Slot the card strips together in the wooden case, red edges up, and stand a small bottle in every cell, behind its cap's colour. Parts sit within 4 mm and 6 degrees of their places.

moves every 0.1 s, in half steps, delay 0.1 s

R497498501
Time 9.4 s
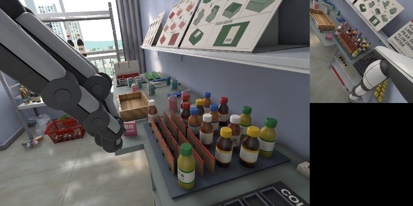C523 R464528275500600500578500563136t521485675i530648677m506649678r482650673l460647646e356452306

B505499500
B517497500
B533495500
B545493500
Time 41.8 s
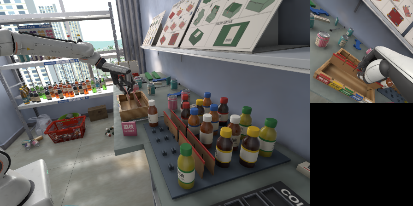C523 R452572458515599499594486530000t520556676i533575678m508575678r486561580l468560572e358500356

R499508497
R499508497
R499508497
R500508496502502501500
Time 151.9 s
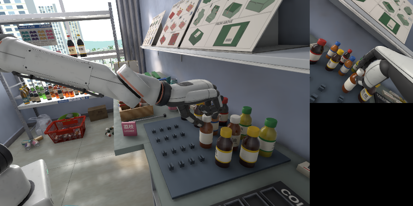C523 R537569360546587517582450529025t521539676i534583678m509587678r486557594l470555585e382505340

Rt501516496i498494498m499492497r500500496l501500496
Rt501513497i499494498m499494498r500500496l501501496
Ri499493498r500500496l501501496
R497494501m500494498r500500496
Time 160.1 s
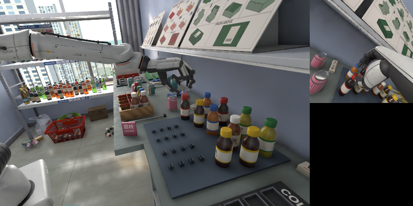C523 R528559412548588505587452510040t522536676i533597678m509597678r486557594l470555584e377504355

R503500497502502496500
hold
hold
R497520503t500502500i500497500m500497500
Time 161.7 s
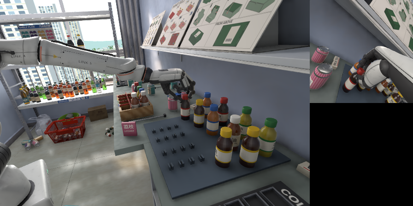C523 R528570413549587505587451509021t521544676i534586678m508587678r486557590l470556580e379505356

R501494498i498492498r500501496l501501497
R499480497i498492497r500501496l500501497
R497464497t501516496r500501496l500501497
R491448490
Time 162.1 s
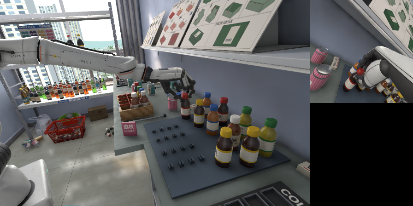C523 R528566412549587505586451509021t521544676i533585677m509586677r486558585l470558576e378504356

R481440483r500501496l500501497
R462426476
R447418476500498500500
R442422489r499502498
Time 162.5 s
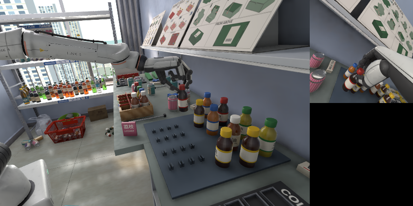C523 R521552408550586506586450509021t521544676i533585677m509586677r486558581l469559573e369501351

R444434509499498502500
R440444536498496504500
R436454556
R431462573498496504500
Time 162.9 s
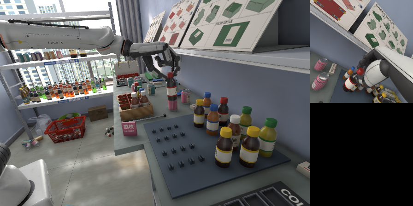C523 R508539415549587506586451511021t521544676i533585677m509586677r485560580l469559573e360499348

R430470581498496504500
R428474585500496504500
R431480584500496504500
R431484584500494504500
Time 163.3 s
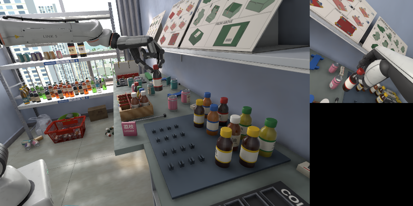C523 R493534432547588507587452513021t521544676i533585677m509586677r485560580l469559573e358499349

R427488587
R427490587501494503500
R428494585
R429496583500496504500
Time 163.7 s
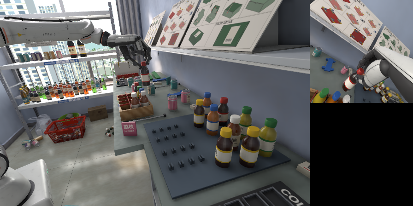C523 R478532451546588509587453516021t521544676i533585677m509586677r485560580l469559573e358500353

R428500585498494504500
R428500585
R427502582501496503500
R430504579
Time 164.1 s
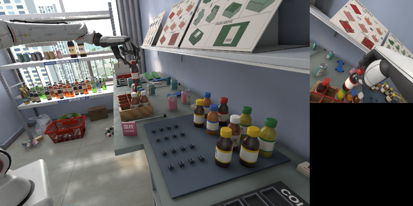C523 R462532470544589509587455518021t521544676i533585677m509586677r485560580l469559573e359501360

R435506573
R450504557
R468502536
R484500517
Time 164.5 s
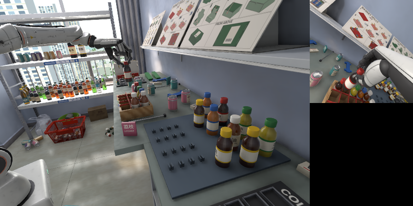C523 R451534483544589509587455519021t521544676i533585677m509586677r485560580l469559573e359503369

hold
hold
hold
hold
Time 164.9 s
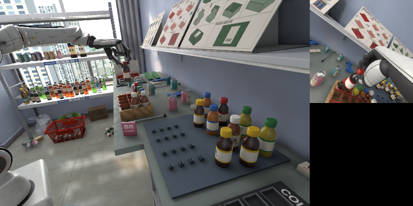C523 R450534484544589510587455519021t521544676i533585677m509586677r485560580l469559573e359503369

R500496496
R500494494
Rt500517495i499494498m500493497r500502499l500500499
hold
hold
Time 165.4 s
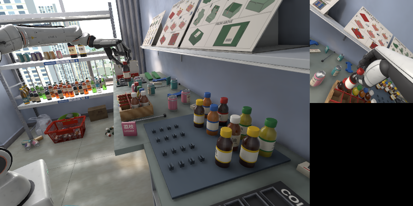C523 R450534483544589510587455519021t521544676i533585677m509587677r486561579l469559572e359503369

R497516497
R497536497499500502500
R498556499
R501568498
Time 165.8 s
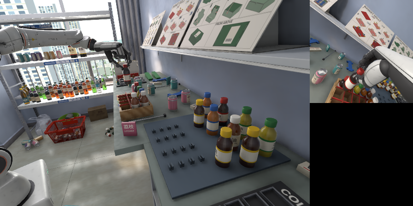C523 R450541483543590509588456519021t520544676i533585677m509587677r486561579l469559572e359503368

R499570497
R499558497
R499554497
R499556497
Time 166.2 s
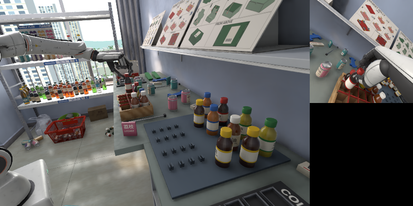C523 R450556484543590509588456519021t520544676i533585677m509587677r486561579l469559572e359503369

R499556497
R499554497
R500542496
R500526496
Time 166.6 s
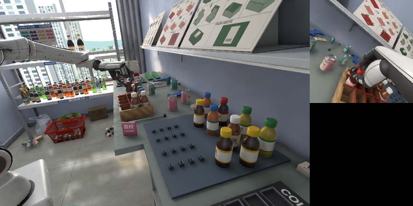C523 R450568484543590509588456519021t520544676i533585677m509587677r486561579l469559572e360504370

R501508498
hold
Rt502517495i499493498
R500498496
Rt502513496i499495498m500495498
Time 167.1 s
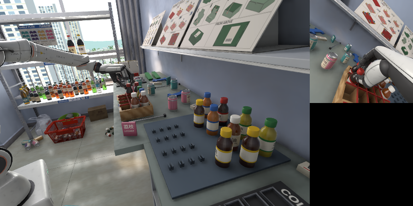C523 R450570484543590509588456519020t521544676i534585677m509587677r486561579l469559572e360504371

Rt500504499i499498499m500498499
R499496497t500499500i500501500m500501500
Rt500499500i500501500m500501500
R501494498t500499500i500502500m500502500
R501484498t500498500i500502500m500502500
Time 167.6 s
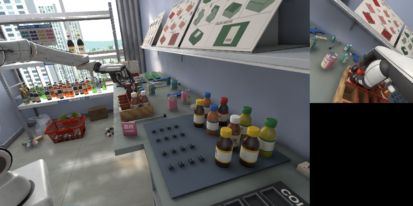C523 R450569484543590509588456519025t521541676i534587677m509589678r486561579l469559572e360504371

R500470496t500495500i500507500m500507500r500499502l500499502
R500460496t500493500i500508500m500507500
R500460494t501494500i500507500r500497508l501499506
R504466480t501499500r500498505l502496506
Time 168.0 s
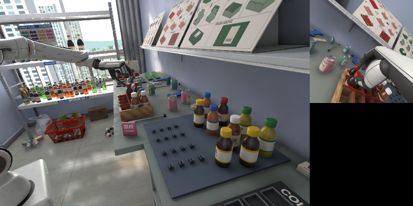C523 R450562483543590509588456519040t521534676i534595677m509596678r486559583l468558575e360503369

R512468462m500501500r500498509l501498507
R530474439r500499507l501499506
R543480423r500499506
R554484412l501500503
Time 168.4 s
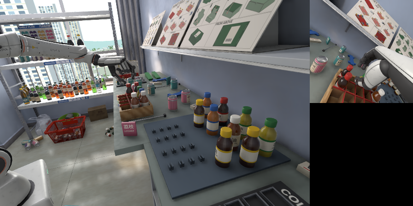C523 R456557472543590509588456519040t521535676i534597677m509597678r486557593l470555583e358501360

R557484409
R559486405
R559486405499502502500
R559488405
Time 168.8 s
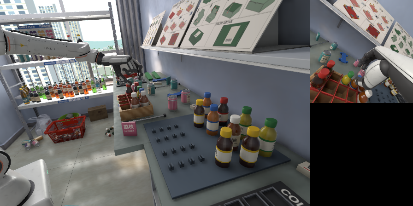C523 R469555452542590509588457519040t521535676i534597677m509597678r486557594l470555585e355499350

R559490405
R559492405500502500500
R561494406499502502500
R559498405
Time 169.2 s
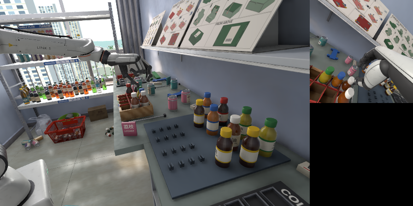C523 R482553432540591509589459519040t521535676i534597677m509597678r486557594l470555585e352499344

R558500407
R558502407500502500500
R558502407
R558500407497504501500
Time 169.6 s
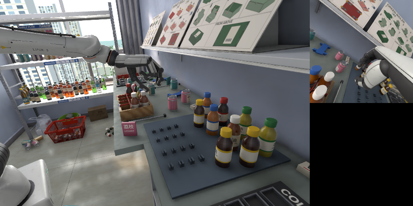C523 R495554412539591509590460519040t521535676i534597677m509597678r486557594l470555585e352499343

R558502407
R558504407500502500500
R559504405500502500500
R558500407
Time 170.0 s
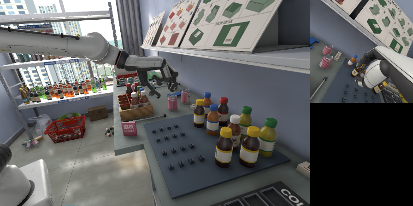C523 R508555392538592508590461518040t521535676i534597677m509597678r486557594l470555585e356499344

R558504407499502502500
R558504407
R559504405
R557502409
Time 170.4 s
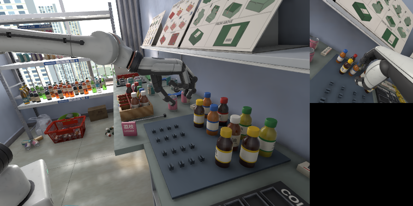C523 R521556372537593508591462517040t521535676i534597677m509597678r486557594l470555585e366500344

R558504407498502499500
R557504409
R557504409
R555502414
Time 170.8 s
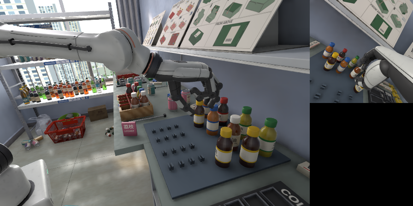C523 R534557352536593507591463517040t521535676i534597677m509597678r486557594l470555585e378503341

R550504427
R537508448
R521512470
R510506487
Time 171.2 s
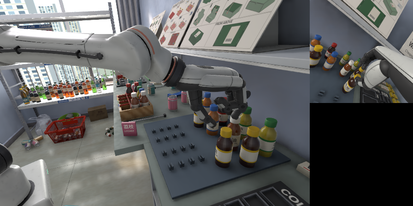C523 R543559340536593508591463517040t521535676i534597677m509597678r486557594l470555585e387507337

hold
hold
hold
hold
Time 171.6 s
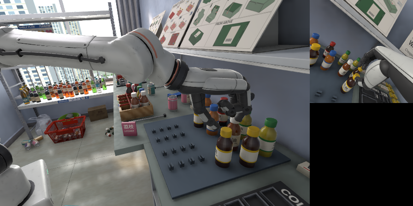C523 R543560339537593507591463517040t521535676i534597677m509597678r486557594l470555585e388507337

hold
R496498505
hold
R495498502
hold
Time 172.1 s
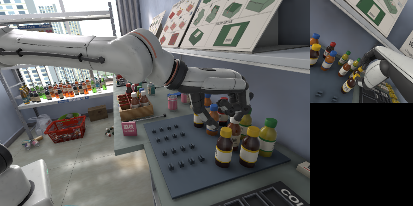C523 R543560340537593507591462517040t521535676i534597677m509597678r486557594l470555585e387507337

R497498501
hold
R500506496
R503518488
R503530488
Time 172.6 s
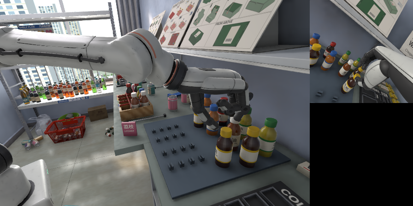C523 R543561339537593507591462517040t521535676i534597677m509597678r486557594l470555585e388507337

R502532496
R500530500500500500500
R497526501
R496520500
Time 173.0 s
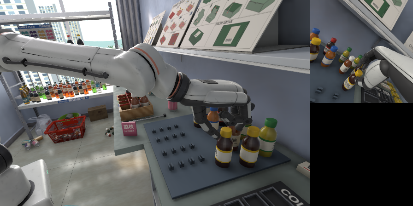C523 R544568338536593507591463517040t521535676i534597677m509597678r486557594l470555585e389508336

hold
hold
R498498499i500502500
Rt500504500i500497500m500495500
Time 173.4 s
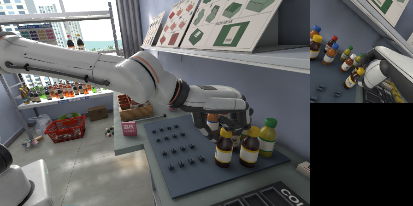C523 R544570338537593507591463517040t521535676i534597677m509597678r486557594l470555585e389508336

hold
Rt500504500m500495500
Rt500503500i500497500m500495500
Rt500503500m500495500
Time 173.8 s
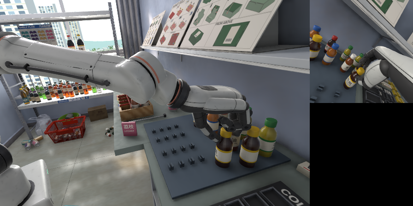C523 R544570338537593507591463517030t522540676i534593677m509591678r486557594l470555585e389508336

Rt500503500i500497500m500495500
Rt500503500i500497500m500495500
Rt499500500i500497501m499500500
Rt500499500i500497500m500501499
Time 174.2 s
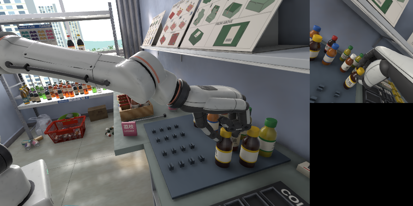C523 R544570338537593507591463517025t522542677i534589678m509587678r486557594l470555585e389508336

R497498501i500496500
Rt500499500i500495500
hold
Rt500504500i499499500m500499500
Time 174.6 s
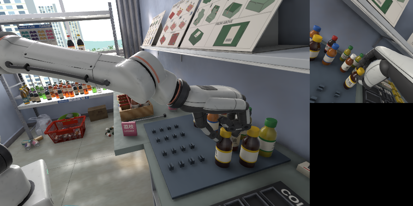C523 R544570338537593507591463517024t521541676i534585678m509588677r486557594l470555585e389508336

Rt501511498i499498499m500496499r500501496l500501497
Rt501509498m500497499r500500496l501500496
Rt501509497i499496498m499496498r500500496l501501496
Rt501510497i499495498m499495498r500500496l501501496
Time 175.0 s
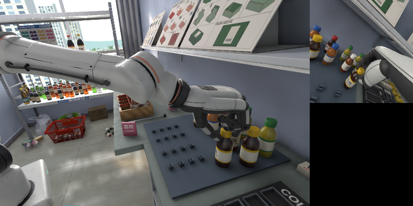C523 R544570338536593507591463517021t521544676i533586678m509587677r486557590l470556581e389508336

Rt501511497i499494498r500500496
R497486501m500495498r500501496l500501497
R497470501r500501496l500501497
R496458505t501512497i499494498m500495498r500501496l500501497
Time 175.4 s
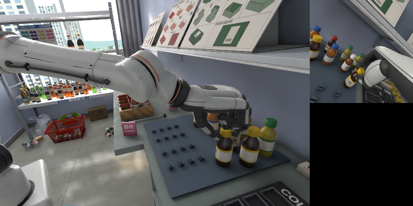C523 R544568338536593507591463517020t522544676i533585678m509586677r486558585l470558576e389508336

R491458511t501514496i499493498m500494498r499501496l500501497
R480464533t501516496m500493498l500501497
R468466556t501517496i499492498r499502498
R458468576500498500500m500492497
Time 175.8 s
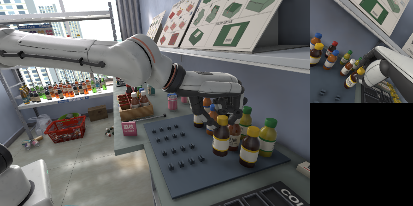C523 R540561345537593507591463517019t522545676i534585678m509586677r486559581l469559573e384506339

R451468588r500502499
R448468595499496502500
R448468595499496502500
R448470595499496502500
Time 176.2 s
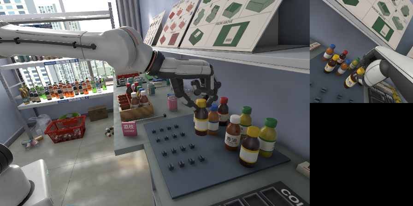C523 R530554365536593508591463519019t522545676i534585678m509586677r486561580l469559572e374502343

R448468593499494502500
R450468594
R449468596501494503500
R449470596501494503500
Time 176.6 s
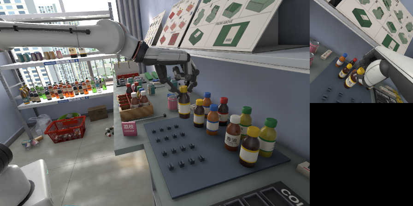C523 R519548386536593508590463522019t522545676i534585678m509586677r486561580l469559572e366500346

R448468595501494503500
R448470593499494502500
R448468593500494500500
R450472594502494501500
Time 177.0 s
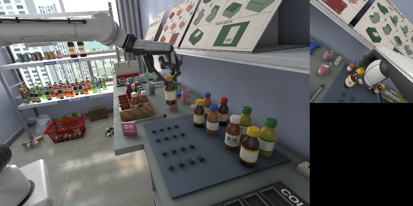C523 R508542407535593509590464526019t522545676i534585678m509586677r486561580l469559572e362499347

R450472594501494503500
R448472595501492503500
R448472595
R448474593502494501500
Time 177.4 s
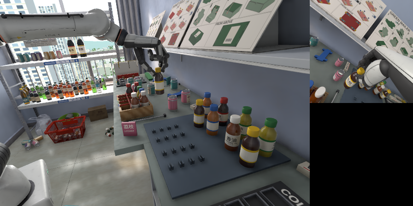C523 R497536428534594511589465529019t521545676i534585678m509586677r486561580l469559572e361500350

R446478594499494502500
R444480594499494502500
R442482593502494501500
R441488590502494501500
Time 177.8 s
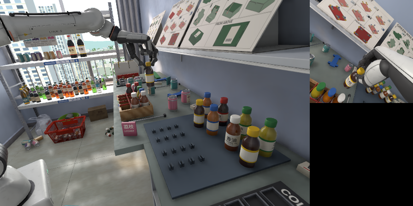C523 R485533448533594511588465532019t522545676i534585678m509586677r486561580l469559572e363500355

R438492591
R440496588501496503500
R440500583
R450504568
